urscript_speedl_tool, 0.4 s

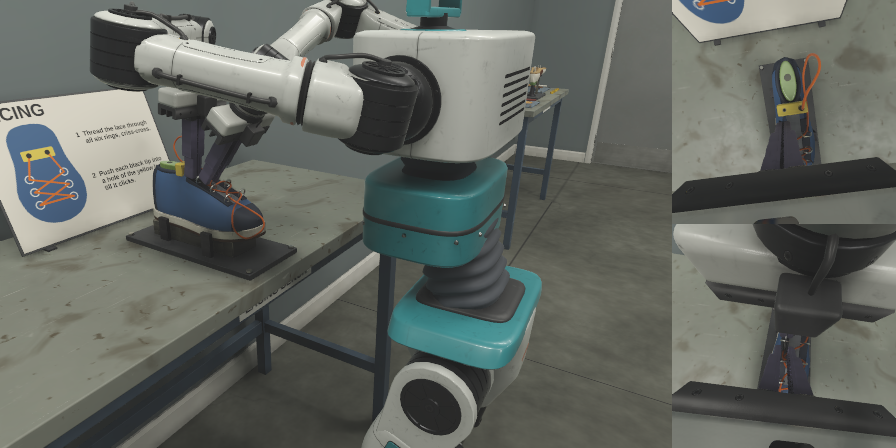R -242 281 961, -51 80 31, 53 0 85, 12. L -281 281 986, -12 99 7, 53 0 85, 2. Base. Camera 1301, 0 37 93, 100 -1 0

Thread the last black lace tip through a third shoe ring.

speedl(in_tool([-0.027, 0.001, -0.033, 0.00, 0.32, 0.00]), a=5) # right
rq_move(216) # right
speedl(in_tool([-0.002, 0.000, -0.013, 0.00, 0.63, 0.00]), a=5) # left
rq_move(255) # left
set_base([0.000, 0.000, 0.000])
